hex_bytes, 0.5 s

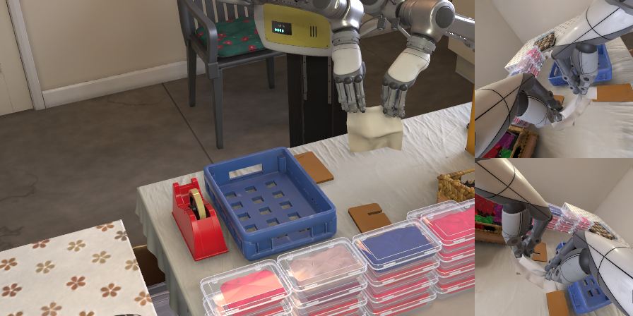R 229 835 1503, 13 99 -9, -21 -6 -98, 0, tips 17 42 135, 25 54 136, 7 52 135, -11 52 132. L 302 835 1478, -9 99 5, 61 2 79, 0, tips 17 -43 135, 28 -53 135, 6 -55 135, -11 -51 132. Camera 1030, -4 54 84, 100 7 0

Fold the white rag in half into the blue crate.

67B8B26E67D37E3959FFF80080080080080080080080080080080080095C6217497D5810967FFF800800800800800800800800800800800800
